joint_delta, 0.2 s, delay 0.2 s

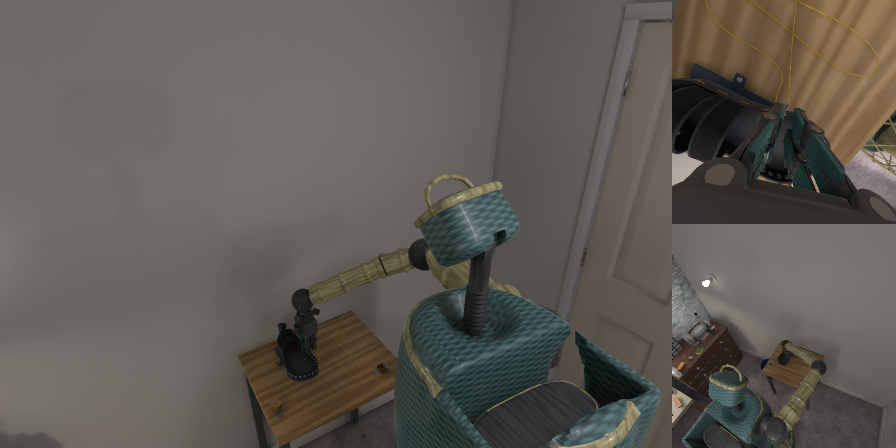R joints 86 9 70 80 -91 -71 147, 766 141 130, 1 -2 -100, -97 -26 0, 12. Torso joints 789. Camera -470 522 1313, 82 -35 -45, -42 -91 -5

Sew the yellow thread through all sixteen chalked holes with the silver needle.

R453518538492517570462500 T502
